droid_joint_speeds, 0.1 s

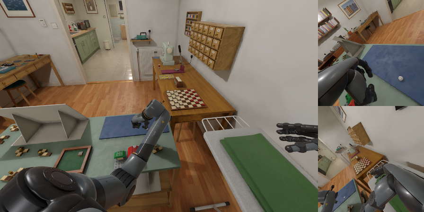R joints 11 70 3 114 -80 56 -122, 506 -163 396, -2 88 -47, 96 -11 -25, 96, tips 17 -13 122, 29 106 124, 6 107 125, -18 107 121. L joints 22 6 6 84 -34 -108 88, 537 406 111, 0 0 -100, 17 -98 0, 8, tips 17 -29 107, 25 -63 109, 6 -44 75, -13 -40 67. Torso joints 694. Camera 126 43 683, 69 39 -60, 49 -87 0

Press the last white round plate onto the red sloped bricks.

[0.00, 0.00, 0.00, 0.00, 0.00, 0.00, 0.00, 0.00, 0.000, 0.000, 0.000, 0.000, 0.000, 0.000, 0.000, 0.000, 0.000, 0.000, 0.000, 0.000, 0.55, 0.19, 0.06, -1.13, 0.22, 0.54, 0.24, 0.92, 0.000, 0.000, 0.000, 0.000, 0.000, 0.000, 0.000, 0.000, 0.000, 0.000, 0.000, 0.000, 0.000]
